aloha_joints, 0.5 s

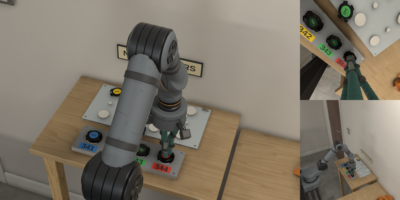R joints -7 9 40 112 -8 33 -102, 566 5 39, -1 0 -100, 100 2 -1, 2. Torso joints 856. Base. Camera -304 -238 1104, 69 23 -69, 33 -94 1
[-0.121, 0.163, 0.704, 1.953, -0.141, 0.571, -1.781, 0.02, 0.856, 0.000, 0.000, 0.000]

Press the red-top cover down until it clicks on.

[-0.121, 0.164, 0.752, 1.941, -0.130, 0.531, -1.770, 0.00, 0.856, 0.000, 0.000, 0.000]
